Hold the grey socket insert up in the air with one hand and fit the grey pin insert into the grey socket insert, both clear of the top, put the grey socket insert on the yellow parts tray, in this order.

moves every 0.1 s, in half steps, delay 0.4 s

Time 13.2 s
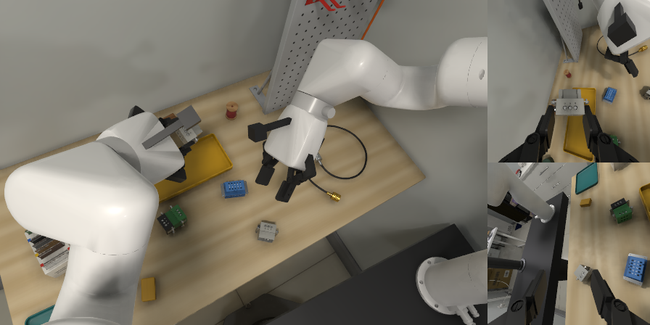C562 R529651314467562429453555569063e611558291 L483628328539563567560538429041e486553195

R504528493511468521500 L496510500497500498500
R506528494511468521500 L496510500497500498500
R505526496513470522500 L498508499497500498500
R503526495512470523500 L497510498498500496500
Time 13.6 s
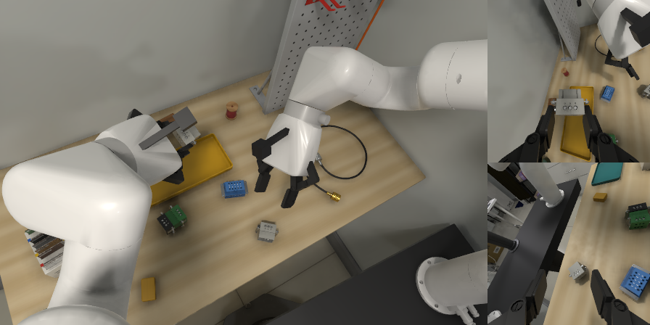C562 R530657312476564427432543559063e607560292 L482631328541564565560535428041e485553197

R506528497512470523500 L498508499498502496500
R504528498510472522500 L497510501497502498500
R502522497509476519500 L496508500
R502520497509478517500 L498508499497500498500
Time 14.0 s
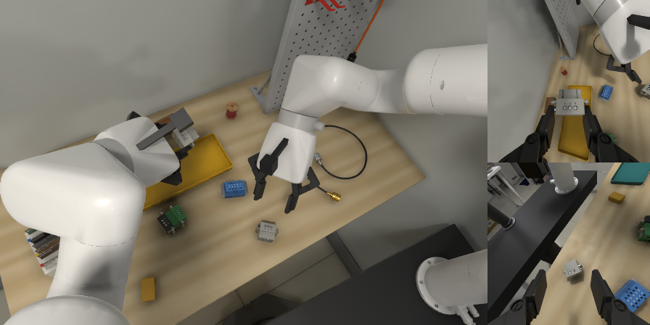C562 R531662311483567428415527545063e604561293 L481633328542565563560532427041e485553199

R503516499508482514500 L498508499
R503516499506484513500 L498506499
R501510498504490509500 L498504499498500499500
R499504497 L498502499
